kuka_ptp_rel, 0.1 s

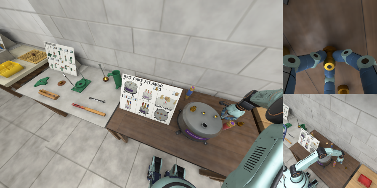R joints 25 48 75 6 48 19, 523 -261 41, 0 0 -100, 67 -74 0, 13, tips 0 -15 145, 12 7 146, -13 7 146. Torso joints 225. Base. Camera 44 234 723, 56 20 -81, 34 -94 0

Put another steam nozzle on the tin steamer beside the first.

PTP_REL {A1 -0.29, A2 -2.76, A3 2.31, A4 0.21, A5 -1.91, A6 -6.35}
GRIP(0.6)
